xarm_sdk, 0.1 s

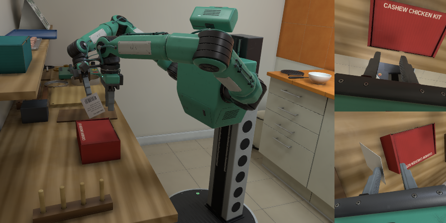R 585 -167 165, -2 57 -82, 21 80 55, 40. L 578 73 187, 4 0 -100, -16 -99 -1, 40. Base. Camera 916 1039 538, -48 -80 -34, -86 50 4
right.set_servo_cartesian([585.1, -167.0, 165.2, 145.9, -8.0, 170.7])
right.set_gripper_position(310)
left.set_servo_cartesian([578.4, 72.8, 186.8, -179.7, -2.0, -9.3])
left.set_gripper_position(307)
base.move(0.0, 0.0, 0.0)

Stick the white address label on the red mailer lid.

right.set_servo_cartesian([586.2, -163.4, 159.9, 159.6, -12.7, 170.4])
right.set_gripper_position(287)
left.set_servo_cartesian([578.4, 72.7, 186.6, -179.7, -2.0, -9.3])
base.move(-0.1, 0.0, 0.0)
